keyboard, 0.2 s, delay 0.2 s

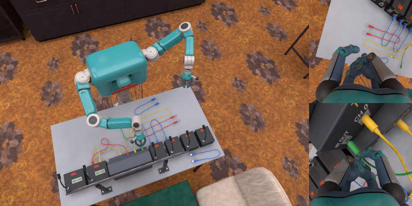R -78 1545 458, 14 85 -51, -23 53 82, 0, tips 0 18 96, 8 0 122, 0 -16 68, -7 0 121. L 258 1366 863, 1 91 -42, 0 -42 -91, 0, tips 0 -18 96, 12 0 123, 0 16 67, -12 0 123. Base. Camera 1659, 1 88 47, 100 -1 0

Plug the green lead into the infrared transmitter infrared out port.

R> d1 f1 s2
